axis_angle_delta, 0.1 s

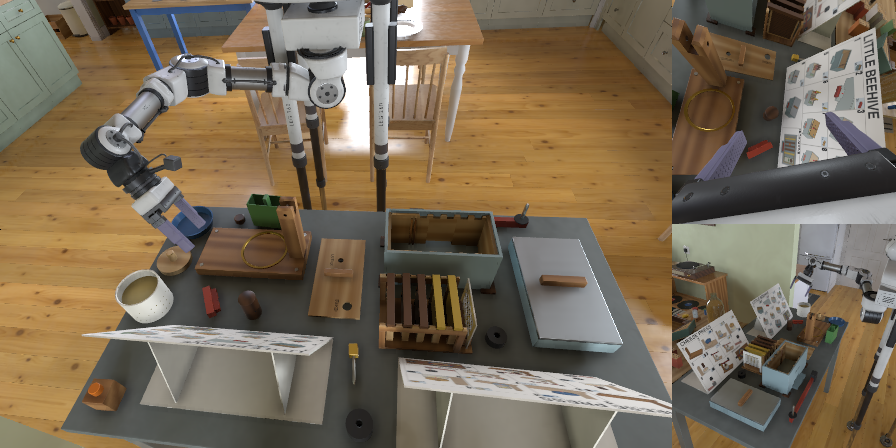R 762 -213 294, 20 53 -82, 87 29 40, 110. Base. Camera 1217 195 848, -66 -14 -74, -13 99 -8

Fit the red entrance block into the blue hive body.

position: -1.7 -2.5 -1.1; rotation: -0.77 0.54 0.35 11.5
